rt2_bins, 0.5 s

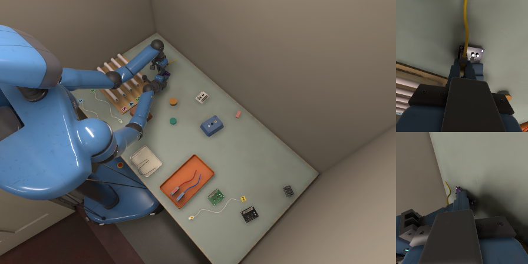R 643 206 20, 78 37 -50, -46 -20 -87, 0. L 642 249 44, -1 1 -100, 26 -97 -2, 14. Base. Camera 101 -717 1416, 29 32 -90, 76 -66 1

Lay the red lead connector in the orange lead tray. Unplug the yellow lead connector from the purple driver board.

0 128 128 128 128 128 128 255 126 127 129 134 102 128 255 128 128 128
